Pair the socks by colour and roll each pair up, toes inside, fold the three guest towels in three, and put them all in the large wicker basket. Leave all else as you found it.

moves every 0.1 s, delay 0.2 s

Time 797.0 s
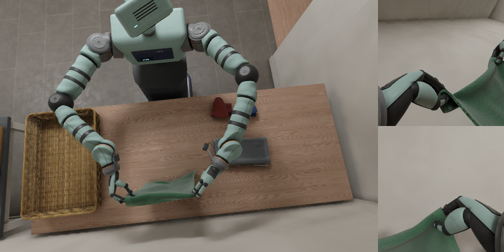C578 R445703228583530454457482411000t513536603i518547605m503545604e365701321 L507693234451553430531585543000t514465603i519452605m503453604e557686344

R499512513501497500500 L499512513502503499500
R498513513502497501500 L498513514502503499500
R498513514502497501500 L498513515501503499500
R499514514501496501500 L498513515502504499500
R498513514501496501500 L499514515502504499500
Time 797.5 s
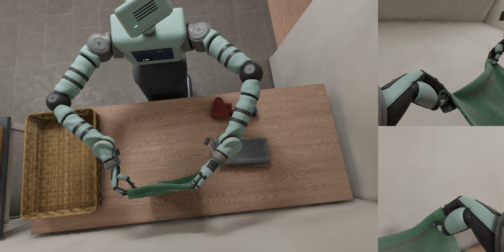C578 R445711235586532460463484408000t513536603i518547605m503545604e360705323 L506701241449556434535583543000t515465603i519452605m503453604e563688348

R498513515501497501500 L498514515502504498500
R498513516501497501500 L498513516502504498500
R498514516502496501500 L498513516502504498500
R498514517502496501500 L498514517502505498500
R498514517501496501500 L499514517502505498500
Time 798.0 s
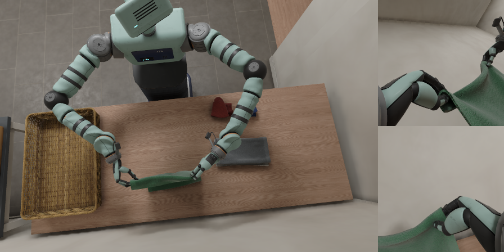C578 R444720243587535466469486406000t513536603i518547605m503545604e355709326 L505709249446559440540580544000t515465603i519452605m504453604e566689351

R498515517501496501500 L499514518503505498500
R499515518501496501500 L498514518503505498500
R498514519501496501500 L498515518502505497500
R498514519502496502500 L498515519502505497500e501497503
R498515519502496502500 L498515519503505497500
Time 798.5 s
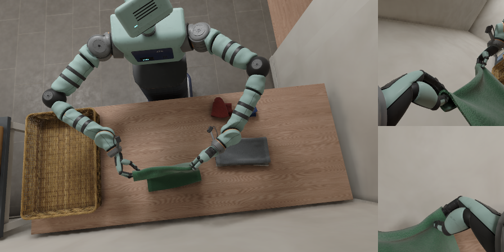C578 R443729252589537474477487404000t513536603i518547605m503545604e349713330 L504718258444564448547577543000t515465603i519452605m504454604e570690355

R498515519501496501500 L498514519503506497500
R498512516501496501500 L498512516502505497500
R499508511 L499508512501503498500
R499504506 L499503507
R500500503500499500500 L500500503500501500500
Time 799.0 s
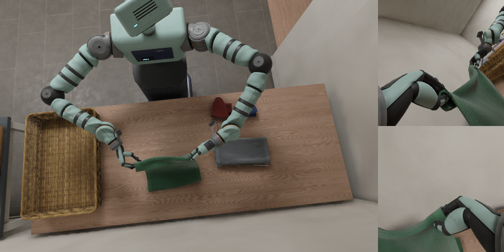C578 R442737261589540481484489402000t513536603i518547605m503545604e346716334 L503727267443569456555572542000t515465603i519452605m504454604e571688357

L500498501
hold
hold
hold
hold
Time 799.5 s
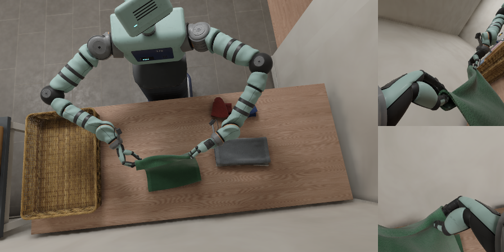C578 R442738262590540481484489402000t513536603i518547605m503545604e345716334 L503728268442569457556572541000t515465603i519452605m504454604e571688357

R499498501
hold
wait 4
R500499501 L500499502
R499501504 L499501505501501499500
R498504507500499501500 L498504508
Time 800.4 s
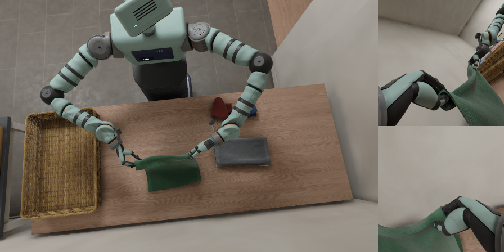C578 R442738262590540482484489402000t513536603i518547605m503545604e345716334 L503728268442569457556572541000t515465603i519452605m504454604e571689357

R498508510501497501500 L498508513501502499500
R497511512501497501500 L498511517501503498500
R497511513501497502500 L498512517501503498500
R497512514501497502500 L497513517502503498500
R497512513501497502500 L497513517502503498500i498512495
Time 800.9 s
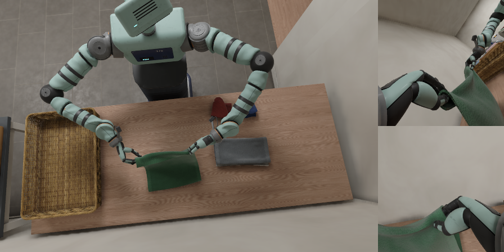C578 R441743267589543486489490401000t513536603i518547605m503545604e343718337 L502733275443572460559570540000t515465603i519452605m504454604e573690359

R497512513501496502500 L497512517502503498500
R497512513501496501500 L497512517502503498500
R497512513501497501500 L497512518501502498500
R497513513501497502500 L497512517501502498500
R497513514501497502500 L497513517502502497500
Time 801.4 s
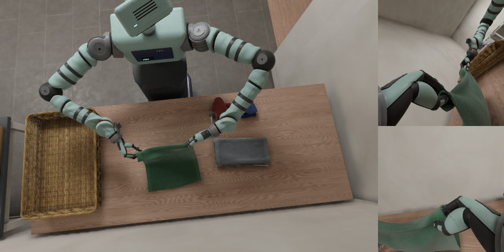C578 R439751274589545492495492400000t513536603i518547605m503545604e340720340 L501741284444575465564566540000t514465603i517452605m503454604e576691362

R497512513501497502500 L497513517502502497500
R497513513501497502500 L497513517501502498500
R497513513501497502500 L497513516501501498500
R497513513501497502500 L497513516502501497500
R497513513501497502500 L497513516502502497500
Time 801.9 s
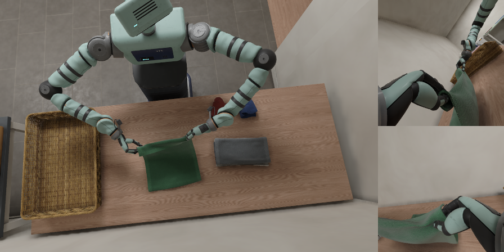C578 R437759281587549498501494400000t513536603i518547605m503545604e338722343 L499749293446579469568562539000t514465603i517452605m503454604e578694365

R497513513501497502500 L497513516502501497500
R498513513501497502500 L496513516501501497500
R498513513501497502500 L496513516501501498500
R498511511501498502500 L497510513501501498500e501504500
R498507508501498501500 L498507510e500501499
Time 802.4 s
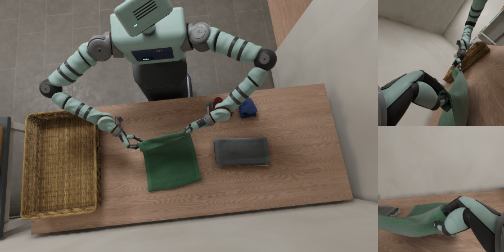C578 R436767288585552504507496400000t513536603i518546605m503545604e336725346 L497758301450582472572557540000t514465603i517452605m503454604e580697366

R499503505 L499503506501500499500
hold
hold
hold
hold
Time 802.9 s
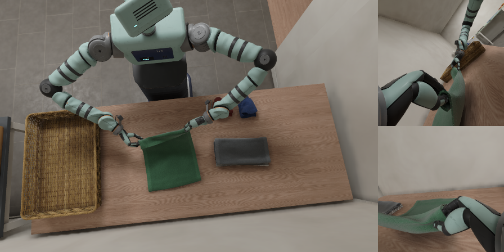C578 R435770290585553506509497400000t513536603i518546605m503545604e336725346 L497760304451583474573555540000t514465603i517452605m503454604e580697366

hold
L499499500
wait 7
R500500499500500501500 L500500498
R500502498 L501503495
R501504496502499501500 L502506492500501500500
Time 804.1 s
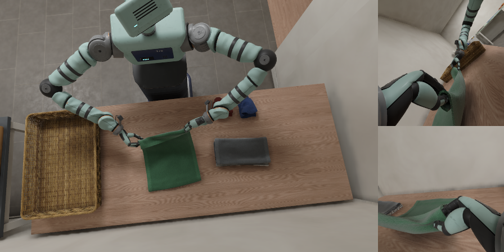C578 R435770290584553506509497400000t513536603i518546605m503545604e336725346 L497760303451583474573555540000t514465603i517452605m503454604e579698366

R501506495503498502500 L502507490
R501506494502498502500 L502508488500501499500
R501505493502499502500 L503508488500502499500
R501505493503499502500 L502508489
R501505493503499502500 L502508489500501499500
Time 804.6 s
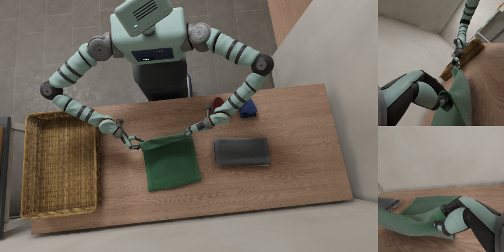C578 R436774286583555510511501401000t513536603i518546605m503545604e339723342 L498765297451584475574555538000t514465603i517452605m503454604e576699360

R501505493503498502500 L503509489
R501505493504498503500 L502509489
R502505492504499503500 L502508489500501499500
R502505491503499502500 L503508488
R502505492504498502500 L502509489
